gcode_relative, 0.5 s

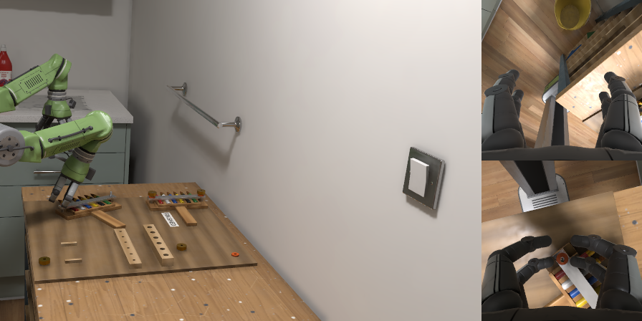R 393 79 48, -42 9 -91, 21 98 0, 25, tips 19 -21 130, 18 20 130, -18 20 130, -18 -20 130. L 422 440 125, 0 0 -100, 68 -73 0, 126, tips 18 74 147, 18 -74 147, -18 -74 147, -18 74 147. Base. Camera 223 -1660 701, 37 89 -27, 93 -36 9

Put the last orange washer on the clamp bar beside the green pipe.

T1 G91 G1 X23.7 Y-19.1 Z22.7 A-1.1 B-7.3 C0.1 S27.9
